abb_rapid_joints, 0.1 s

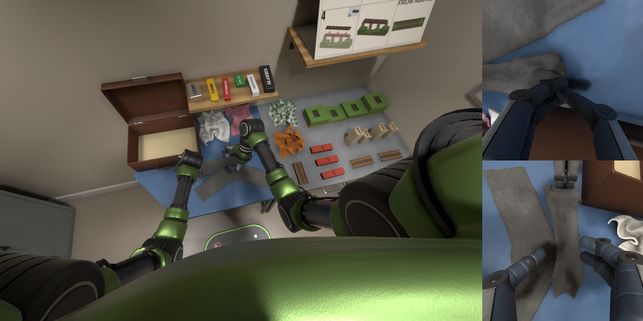R joints -9 5 86 25 -113 -6, 476 -47 92, 23 52 -83, 94 10 32, 45, tips 0 -32 146, 12 31 146, -12 30 147. L joints -19 1 83 -31 -81 -63, 497 118 20, 24 -21 -95, 5 98 -21, 0, tips 0 1 144, 12 -2 145, -12 -1 146. Torso joints 756. Base. Camera 91 -15 939, 40 -10 -91, -24 -97 0
T_ROB_R: MoveAbsJ [-9.2,5.3,86.4,25.3,-113.3,-6.3], vmax, fine, tool0;
T_ROB_R: g_MoveTo 45.1;
T_ROB_R: Set_thumb [0.0,-31.6,145.7];
T_ROB_R: Set_index [11.5,30.7,146.1];
T_ROB_R: Set_middle [-11.5,30.5,146.7];
T_ROB_L: MoveAbsJ [-19.0,0.7,82.7,-31.2,-80.9,-63.0], vmax, fine, tool0;
T_ROB_L: g_MoveTo 0.0;
T_ROB_L: Set_thumb [0.0,0.7,143.8];
T_ROB_L: Set_index [11.5,-1.7,145.3];
T_ROB_L: Set_middle [-11.5,-0.5,146.0];
Set_torso [755.9];
Set_base [0.0,0.0,0.0];

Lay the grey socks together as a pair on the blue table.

T_ROB_R: MoveAbsJ [-9.2,5.2,86.4,25.2,-113.3,-6.4], vmax, fine, tool0;
T_ROB_R: Set_thumb [0.0,-31.2,145.6];
T_ROB_R: Set_index [11.5,31.1,145.9];
T_ROB_R: Set_middle [-11.5,30.1,146.9];
T_ROB_L: MoveAbsJ [-19.1,0.7,82.5,-31.5,-80.8,-62.9], vmax, fine, tool0;
T_ROB_L: Set_thumb [0.0,-22.9,127.6];
T_ROB_L: Set_index [11.5,18.0,134.9];
T_ROB_L: Set_middle [-11.5,19.4,133.9];
